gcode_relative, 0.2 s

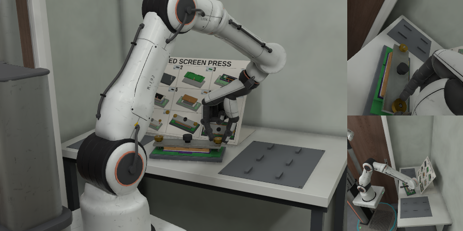R 569 107 66, -1 6 -100, -25 97 6, 10, tips 20 44 177, 23 87 178, 9 63 98, -14 58 88, -31 57 79. Base. Camera -498 -710 519, 70 66 -27, 68 -73 -3

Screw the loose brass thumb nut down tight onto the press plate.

G91 G1 X0.0 Y0.0 Z0.0 A0.0 B0.0 C0.0 S13.2
M100 (thumb) -4.2 -17.1 3.9
M100 (index) -2.1 17.4 3.7
